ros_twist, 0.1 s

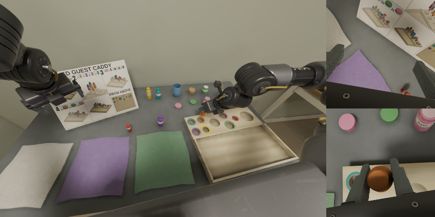R 473 -311 105, 53 9 -85, 17 -98 0, 31. L 482 285 264, 40 28 -87, 57 -82 0, 110. Base. Head -11 49. Camera 127 -16 557, 65 -13 -75, -20 -98 0

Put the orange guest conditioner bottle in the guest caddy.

right_twist: {linear: {x: -0.033, y: 0.029, z: -0.043}, angular: {x: 0.00, y: 0.00, z: 0.00}}
right_gripper: {position: 0.024}
left_twist: {linear: {x: 0.000, y: 0.000, z: 0.000}, angular: {x: 0.00, y: 0.00, z: 0.00}}
left_gripper: {position: 0.110}
cmd_vel: {linear: {x: 0.000, y: 0.000}, angular: {z: 0.00}}
head: {pan: 0.00, tilt: 0.00}
